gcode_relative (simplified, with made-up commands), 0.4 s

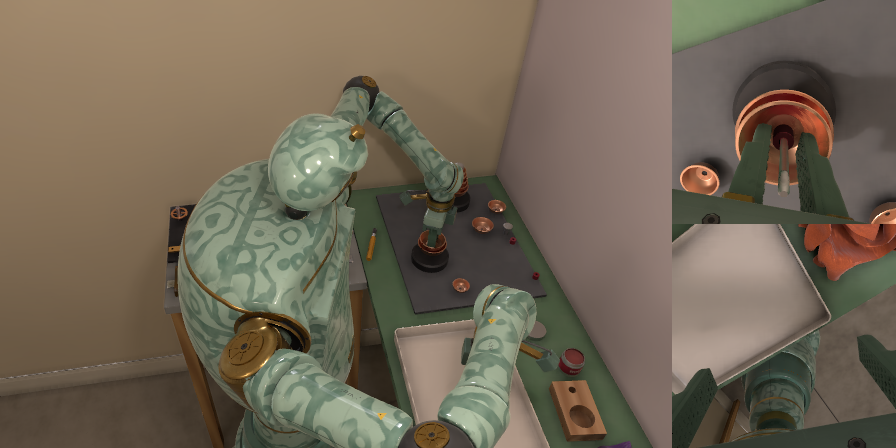R 395 -116 263, 0 0 -100, 0 -100 0, 110. L 296 409 87, 0 0 -100, 17 98 0, 21. Base. Camera 247 -686 1168, -14 71 -69, 98 19 0

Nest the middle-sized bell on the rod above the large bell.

T2 G91 G1 X0.6 Y-1.0 Z13.2
